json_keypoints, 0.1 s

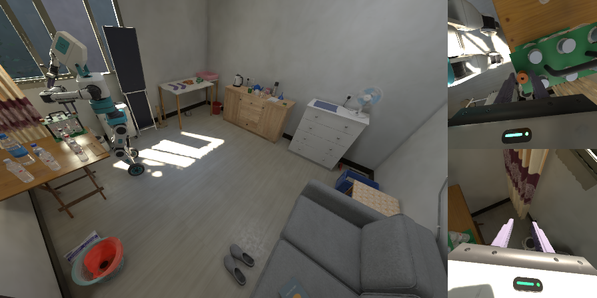R 461 -464 1108, 54 -19 -82, -33 -94 0, 50. L 327 -109 917, 0 0 -100, 99 10 0, 41. Base. Camera -129 2023 1783, -48 -61 -63, -83 56 8
{"right": {"points": [395.6, -441.6, 1205.7, 472.5, -431.4, 1107.7, 449.2, -497.4, 1107.5]}, "left": {"points": [327.0, -108.9, 1037.1, 357.7, -106.2, 917.2, 297.2, -112.4, 917.0]}, "base": [0.0, 0.0, 0.000]}

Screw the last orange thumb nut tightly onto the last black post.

{"right": {"points": [395.4, -441.5, 1205.7, 472.4, -431.2, 1107.7, 449.0, -497.2, 1107.4]}, "left": {"points": [326.7, -109.1, 1037.1, 355.4, -97.8, 917.2, 299.2, -120.9, 917.0]}}
